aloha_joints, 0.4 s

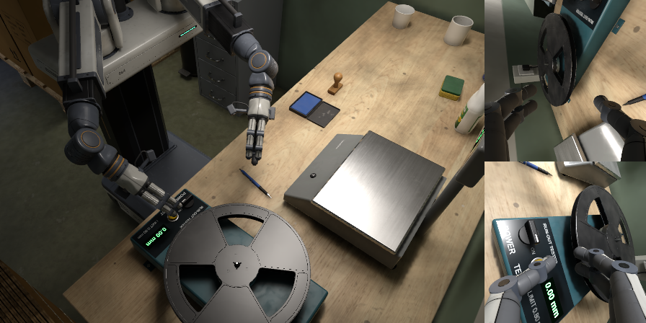R joints 38 79 38 48 -61 -49, 573 -380 119, 69 29 -66, 72 -24 65, 24, tips 0 -21 145, 12 19 146, -12 20 146. L joints -17 82 104 54 -44 -69, 660 -162 173, 46 -73 -50, -26 42 -87, 75, tips 0 47 145, 12 -45 146, -12 -45 146. Torso joints 708. Camera 1014 -649 897, -40 49 -78, 78 63 0
[-0.299, 1.433, 0.104, 0.951, -0.765, -1.196, 0.59, 0.000, 0.047, 0.145, 0.012, -0.045, 0.146, -0.012, -0.045, 0.146, 0.668, 1.384, 0.038, 0.841, -1.066, -0.847, 0.19, 0.000, -0.021, 0.145, 0.012, 0.019, 0.146, -0.012, 0.020, 0.146, 0.708]

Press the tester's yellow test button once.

[-0.299, 1.433, 0.104, 0.951, -0.766, -1.196, 0.60, 0.000, 0.047, 0.145, 0.012, -0.045, 0.146, -0.012, -0.045, 0.146, 0.715, 1.292, 0.044, 1.021, -1.038, -1.034, 0.19, 0.000, -0.021, 0.145, 0.012, 0.020, 0.146, -0.012, 0.021, 0.146, 0.708]
